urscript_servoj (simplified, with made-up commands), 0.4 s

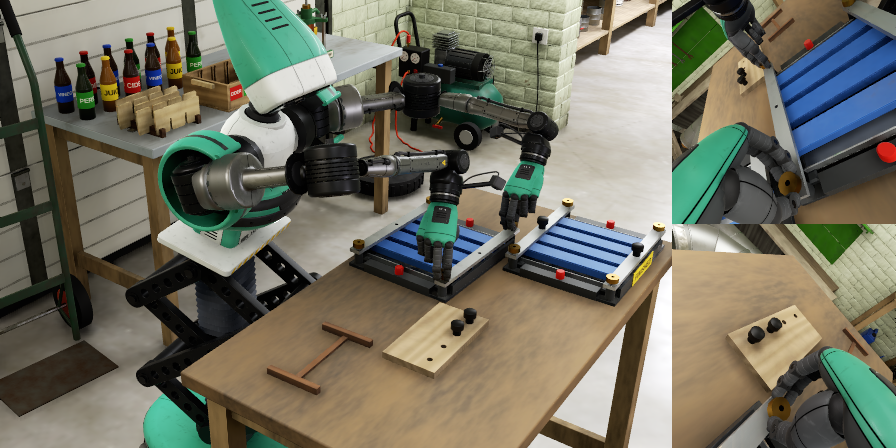R joints 123 5 -110 84 94 -108 153, 516 -18 63, 0 0 -100, 19 -98 0, 17, tips 15 31 124, 23 62 125, 6 63 125, -10 43 56, -22 42 51. L joints 109 53 -94 72 128 -81 -79, 579 259 64, 1 1 -100, 8 100 1, 18, tips 15 -31 124, 24 -64 126, 7 -64 125, -10 -43 56, -22 -42 51. Torso joints 145. Base. Camera 995 -1469 940, -40 80 -45, 90 44 0
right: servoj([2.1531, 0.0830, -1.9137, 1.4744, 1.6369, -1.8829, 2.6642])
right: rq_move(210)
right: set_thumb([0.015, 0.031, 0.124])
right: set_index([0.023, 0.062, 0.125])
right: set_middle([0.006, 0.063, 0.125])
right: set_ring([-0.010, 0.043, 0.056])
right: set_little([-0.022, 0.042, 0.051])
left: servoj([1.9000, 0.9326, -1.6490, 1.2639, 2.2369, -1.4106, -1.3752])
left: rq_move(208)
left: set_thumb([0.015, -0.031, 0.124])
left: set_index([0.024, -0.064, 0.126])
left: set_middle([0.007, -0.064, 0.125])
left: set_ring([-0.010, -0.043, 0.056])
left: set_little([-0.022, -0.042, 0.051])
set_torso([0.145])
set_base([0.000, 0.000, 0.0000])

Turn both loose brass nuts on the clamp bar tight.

right: servoj([2.1790, -0.0135, -2.0126, 1.2756, 1.8880, -1.9011, 2.8795])
right: rq_move(202)
right: set_thumb([0.015, 0.029, 0.124])
right: set_index([0.024, 0.064, 0.125])
right: set_middle([0.007, 0.066, 0.125])
right: set_little([-0.021, 0.041, 0.051])
left: servoj([1.8776, 0.7685, -1.6412, 1.0343, 2.2509, -1.6704, -1.7223])
left: rq_move(200)
left: set_thumb([0.015, -0.029, 0.124])
left: set_index([0.024, -0.066, 0.126])
left: set_middle([0.007, -0.065, 0.125])
left: set_little([-0.021, -0.041, 0.052])
set_torso([0.147])
set_base([0.000, 0.000, 0.0002])
